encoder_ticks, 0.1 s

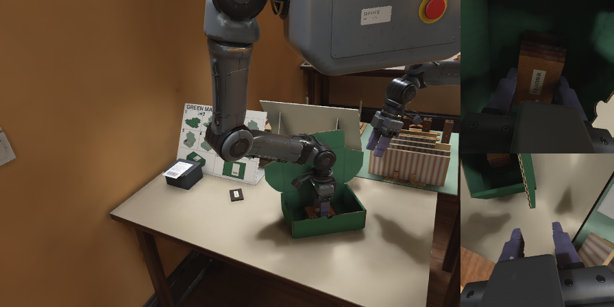R joints 1 40 -26 103 -75 -35 18, 306 -202 975, -3 34 -94, 100 0 -3, 43. L joints 7 13 -65 75 -29 -64 1, 226 11 823, 0 0 -100, -100 0 0, 55. Torso joints 692. Base. Camera -652 327 1565, 88 -4 -48, -10 -99 -11
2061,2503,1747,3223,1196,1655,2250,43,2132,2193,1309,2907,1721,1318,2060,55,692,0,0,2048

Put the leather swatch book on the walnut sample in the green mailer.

2061,2503,1748,3222,1196,1656,2250,43,2141,2185,1293,2872,1740,1342,2052,70,692,0,0,2048
